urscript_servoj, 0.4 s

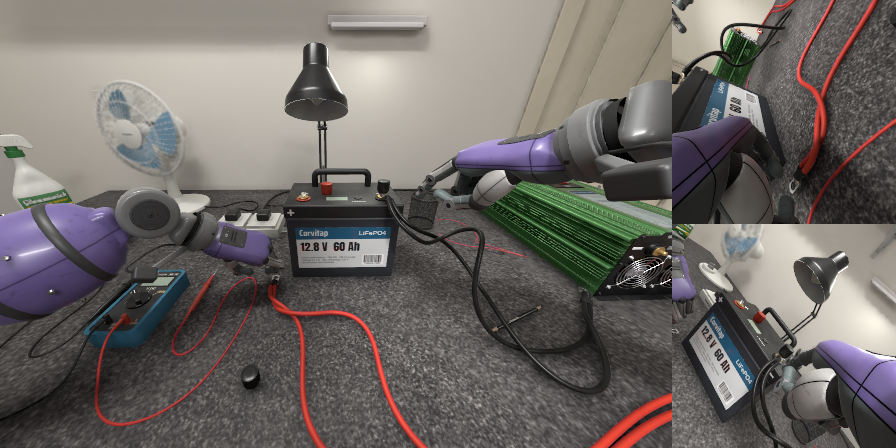R joints 127 67 -59 131 74 -76 35, 485 -174 205, 35 -1 -94, 83 48 30, 0, tips 33 78 94, 29 110 122, 5 41 64, -10 37 59. L joints 102 57 -61 105 93 -59 -53, 566 157 33, 44 -1 -90, -5 100 -4, 12, tips 17 -27 106, 18 -65 108, 6 -43 74, -10 -40 66. Torso joints 340. Base. Head 0 29. Camera 202 0 347, 88 0 -48, 0 -100 0
servoj([2.2109, 1.1620, -1.0322, 2.2908, 1.2971, -1.3265, 0.6054]) # right
rq_move(255) # right
set_thumb([0.033, 0.078, 0.094]) # right
set_index([0.029, 0.110, 0.122]) # right
set_middle([0.005, 0.041, 0.064]) # right
set_ring([-0.010, 0.037, 0.059]) # right
servoj([1.7741, 0.9884, -1.0674, 1.8240, 1.6289, -1.0303, -0.9300]) # left
rq_move(224) # left
set_thumb([0.017, -0.027, 0.106]) # left
set_index([0.018, -0.065, 0.108]) # left
set_middle([0.006, -0.043, 0.074]) # left
set_ring([-0.010, -0.040, 0.066]) # left
set_torso([0.340])
set_base([0.000, 0.000, 0.0000])
set_head([-0.0005, 0.4979])

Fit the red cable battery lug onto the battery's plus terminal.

servoj([2.2118, 1.1615, -1.0315, 2.2896, 1.2978, -1.3269, 0.6044]) # right
set_thumb([0.033, 0.078, 0.095]) # right
set_index([0.029, 0.109, 0.121]) # right
set_ring([-0.010, 0.037, 0.058]) # right
servoj([1.7716, 0.9725, -1.0716, 1.8099, 1.6292, -1.0327, -0.9381]) # left
rq_move(221) # left
set_thumb([0.017, -0.027, 0.107]) # left
set_index([0.018, -0.067, 0.108]) # left
set_ring([-0.010, -0.040, 0.065]) # left
set_base([0.000, 0.000, -0.0001])
